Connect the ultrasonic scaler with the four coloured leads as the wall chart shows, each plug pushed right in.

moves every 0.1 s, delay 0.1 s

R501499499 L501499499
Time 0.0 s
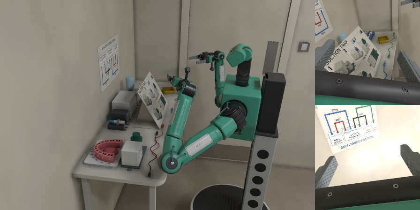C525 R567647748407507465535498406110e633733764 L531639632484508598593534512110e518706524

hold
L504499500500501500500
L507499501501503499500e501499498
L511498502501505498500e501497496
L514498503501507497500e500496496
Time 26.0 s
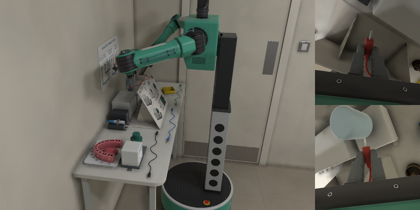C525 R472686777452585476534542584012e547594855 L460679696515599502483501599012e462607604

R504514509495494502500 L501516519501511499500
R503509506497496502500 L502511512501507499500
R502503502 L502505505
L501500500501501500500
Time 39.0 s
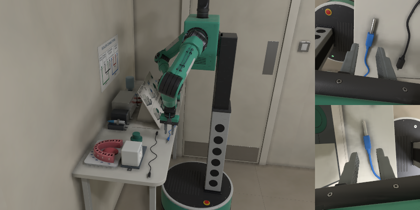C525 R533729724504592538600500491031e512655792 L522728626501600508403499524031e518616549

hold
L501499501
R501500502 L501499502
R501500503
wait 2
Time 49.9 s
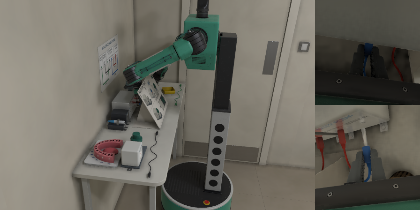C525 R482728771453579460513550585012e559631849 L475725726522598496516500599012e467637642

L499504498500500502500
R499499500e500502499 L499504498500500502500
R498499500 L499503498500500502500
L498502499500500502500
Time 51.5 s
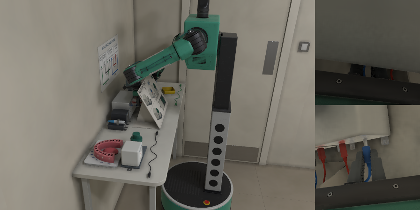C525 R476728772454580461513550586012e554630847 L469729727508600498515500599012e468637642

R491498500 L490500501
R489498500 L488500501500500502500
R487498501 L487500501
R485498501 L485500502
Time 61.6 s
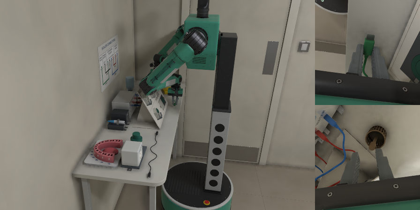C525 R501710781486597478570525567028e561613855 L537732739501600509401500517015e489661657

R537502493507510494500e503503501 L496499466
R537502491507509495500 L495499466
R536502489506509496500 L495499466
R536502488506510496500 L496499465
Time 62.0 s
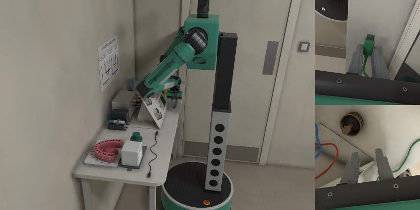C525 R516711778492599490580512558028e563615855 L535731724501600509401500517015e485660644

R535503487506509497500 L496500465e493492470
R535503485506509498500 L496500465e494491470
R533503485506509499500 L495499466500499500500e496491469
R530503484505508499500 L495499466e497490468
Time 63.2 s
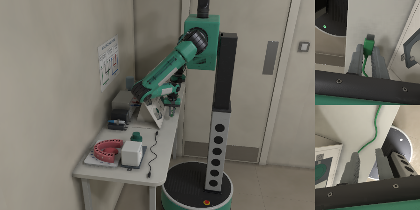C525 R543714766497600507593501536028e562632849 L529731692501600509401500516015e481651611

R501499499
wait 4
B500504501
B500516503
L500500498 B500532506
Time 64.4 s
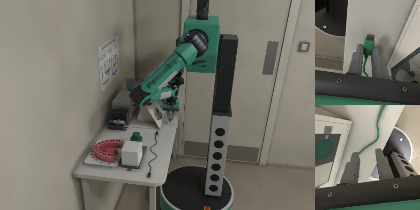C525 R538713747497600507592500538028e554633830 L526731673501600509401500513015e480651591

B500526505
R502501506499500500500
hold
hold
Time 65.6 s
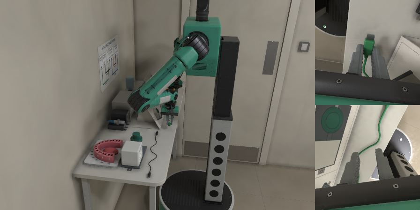C525 R535714735497600506592500540028e550632819 L524731661501600509401500512015e480651578

R508500494497502497500
R512500493496502494500
R516500492495503492500
R520500489493505491500
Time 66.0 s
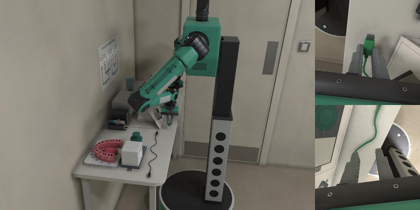C525 R538714733502600503593497538028e551631819 L524731661501600509401500512015e480651578

R524499486491507489500e503495503
R527497483489508487500e503494504
R528494481488510485500e505494504
R529490478487513483500e507494504
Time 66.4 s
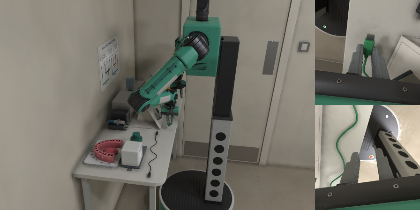C525 R547713728517598489595487530028e553630820 L524731661501600509401500512015e480651578

R528486475486515482500e507494503
R525483473486517482500e507494504
R522479471485520481500e508493504
R517475469485523480500e509492505
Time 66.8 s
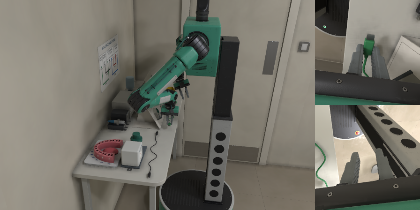C525 R558708717536586464593467514028e556628822 L524731661501600509401500512015e480651578

R509472469486525479500e509492505
R501470470487528479500e510491506
R492470473488531478500e511491505
R483473477489533478500e511491505
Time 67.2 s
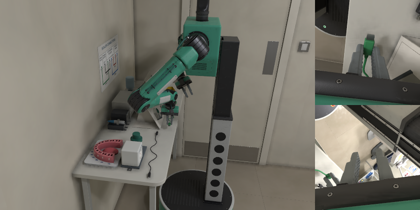C525 R561696705539563434580440490028e560624824 L524731661501600509401500512015e480651578

R474477482491535479500e510490505
R467481489493537479500e510489505
R462488497496538478500e511489505
R459496505498538478500e511490504
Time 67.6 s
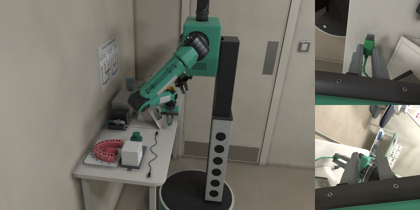C525 R550686698516543411544416467028e565620826 L524731661501600509401500512015e480651578

R458503514501538478500e510489504
R461510522503538478500e511490503
R465517529505537478500
R472523536507536478500
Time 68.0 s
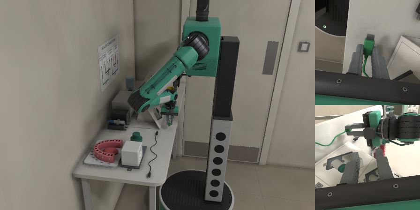C525 R532687704480545413491411456028e569615827 L524731661501600509401500512015e480651578

R480526542509535478500e512490503
R490528545510533478500e512490503
R499530547511531478500e507490502
R506528546511528478500e506490502
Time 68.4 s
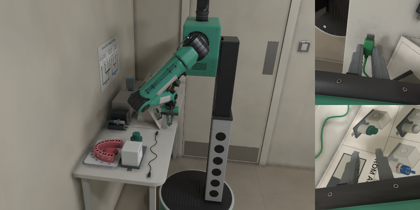C525 R524699722459565436441428464028e574611829 L524731661501600509401500512015e480651578

R513526545512525478500e507491502
R519523542512523479500
R524518538511521481500
R527515534510519482500
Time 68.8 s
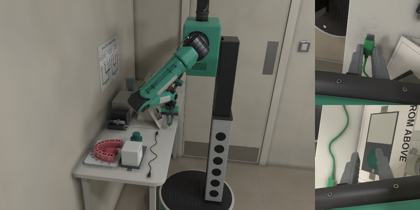C525 R529711742465586464411457484028e577607829 L524731661501600509401500512015e480651578

R528512529509516482500
R527508525508513484500
R525505521508511486500
R522503516506509488500
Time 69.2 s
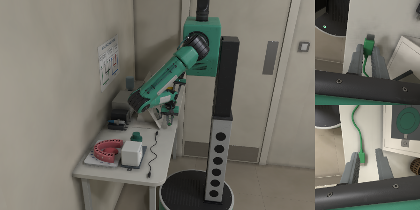C525 R539716754481596481402481502028e579603830 L524731661501600509401500512015e480651578

R518502512505508490500
R514501508504506493500
R510500505503503495500
R506499502
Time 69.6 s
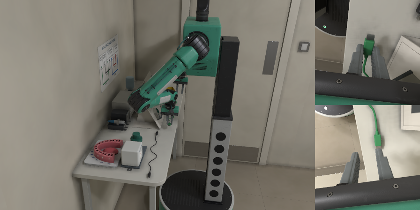C525 R549717761497600491401498514028e580602830 L524731661501600509401500512015e480651578

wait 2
R501499499
hold
R500501498500501500500
R496507497
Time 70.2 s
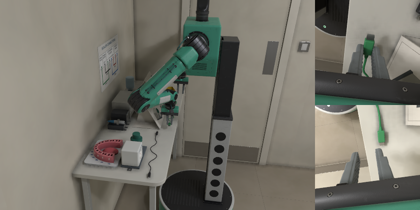C525 R550717762499600492401500515028e580602830 L524731661501600509401500512015e480651578

R491515497500501500500
R486525496500502500500
R484530494
R485531494500502501500
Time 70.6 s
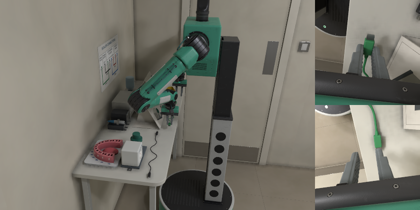C525 R546724761499600492402500517028e576608829 L524731661501600509401500512015e480651578

R489527495
R495520497
R499513498
hold
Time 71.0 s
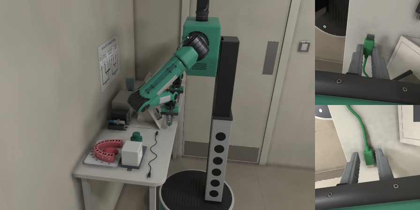C525 R541736760498600492402500519028e570619826 L524731661501600509401500512015e480651578

R501501498
R500499499500500500472
hold
R501499499
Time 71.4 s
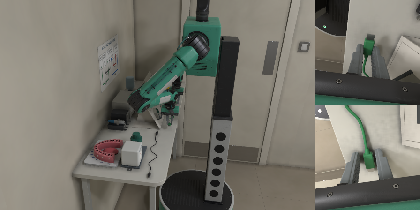C525 R541738759498600492402500519027e569620826 L524731661501600509401500512015e480651578

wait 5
R500499499
hold
hold
R498492497500499500500 L499493497500501500500
R495483494500498500500 L496486495500502500500
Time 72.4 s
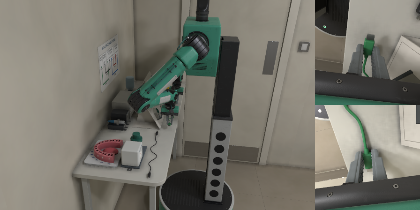C525 R541738759498600492402500519015e569620826 L524731661501600509401500512015e480651578

R491472489500496500500 L492476492501504500500
R487463486500495500500 L489469489501505500500
R484456484500494501500 L484463486500506500500
R481454481500493501500 L480459484500507500500e483462483
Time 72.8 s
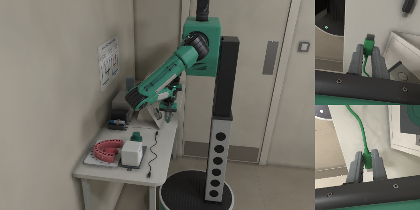C525 R537727756499600492401500514015e569616827 L521721658502600509401500517015e476644574

R478455480500493500500 L478460482500507500500
R476456479500493500500 L475462481500507500500
R474456477500494500500 L473464480500506500500
R474457477500494500500 L473465480500506500500
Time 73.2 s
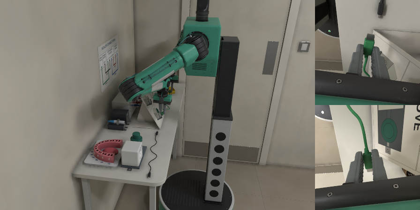C525 R527707748499600491400499503015e565613828 L510704651503600509404500527015e471627565

R474458477500494500500 L473465480500506500500
R473458477500493500500 L473465480499506500500
R473458478500494500500 L472465480499506500500
R473457478500494500500e459498489 L472465480500507501500e512459475
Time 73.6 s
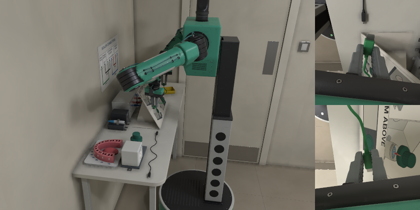C525 R515689739500600491400499494015e554615826 L498689643504600509407500536015e471610552

R473458477500493500500 L472465480500507501500e514463476
R472458477500493500500 L470465480500507500500
R469461479500491500500 L467467482500509499500
R465465480500489500500 L464469484500511500500
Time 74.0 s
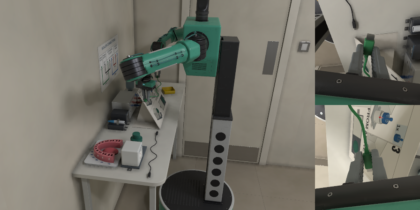C525 R502671730501600491401499484015e536614821 L485674635504600509411500545015e478594541

R460472482499486500500 L461473487500514500500
R456477484498484500500 L458477490500517499500
R455485487498483499500 L457483495501518499500
R456492490499482500500 L460489499501518499500e490492510
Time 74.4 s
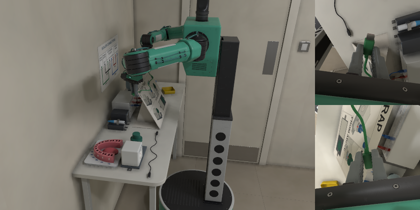C525 R485659723504599490407500463015e519611813 L467662630508599508422501563015e482586537

R459498492499481500500 L464495501501519499500
R466504493499481500500 L470502502501519499500
R474513493498481499500 L478511502501519499500
R482521493498482499500 L486519504501518499500
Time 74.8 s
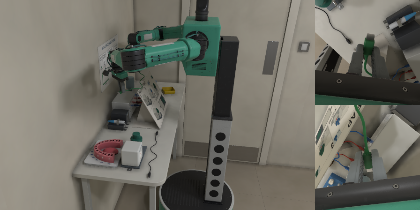C525 R466658719508599490421500439015e508610805 L451660630513599508443501582015e477585541

R492530494499482499500 L494528506501518500500
R499538495499481499500 L500535506501518499500e487513516
R502542495499481499500e495515490 L504538507500518499500e488516518
R504542495499482499500 L505538508500518499500e488519517
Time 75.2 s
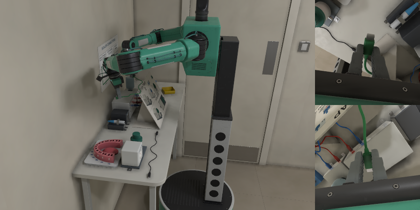C525 R461671716514599490441500419015e504616800 L447672632517598505467500595015e472590547

R503538495499483499500 L505536507501516499500e490519516
R504535495499485499500 L505532505501514499500e492515513
R503526496500488500500 L504523503500510500500e494513511
R503518498500492500500 L503515503500507500500e495508509
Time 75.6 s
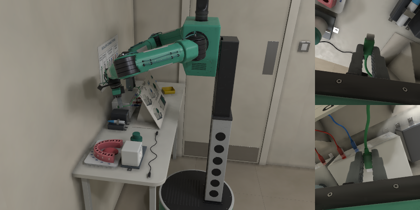C525 R462686714518598492461500408015e502622795 L448687635519598502489500599015e468597554

R501508499 L503506502e497505506
R501502501500499500500
hold
hold
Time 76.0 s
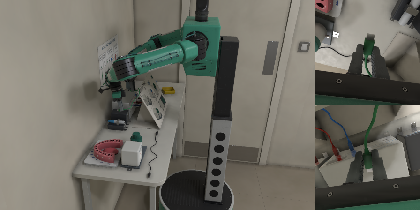C525 R462693713519598493470499405015e502624794 L449693635520598500498500600015e467599556

hold
R501499500
hold
R502499501 L500498501
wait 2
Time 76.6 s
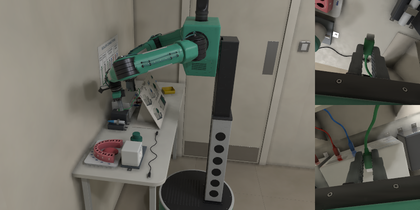C525 R463693713519598493471499404015e502623794 L449692636520598501497500600015e467599556

hold
R503502497500499499500 L505504505500502500500
R506505494500497499500 L508509511500503500500
R510509489499495498500 L513515519500505500500
R513513485499494497500 L516521526500507500500
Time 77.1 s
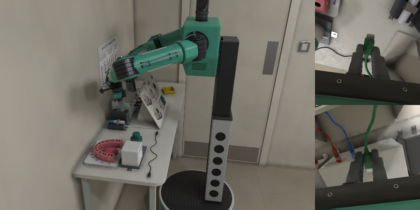C525 R464694712521598494472500404015e501624793 L450694638520598500500500600015e466601558

R514519483499494497500 L517526528500508500500
R512524482500494499500 L515528527500507501500e489518530
R508527485500495501500 L511528523500505501500e491517528
R503527490500497502500 L507527518500503502500
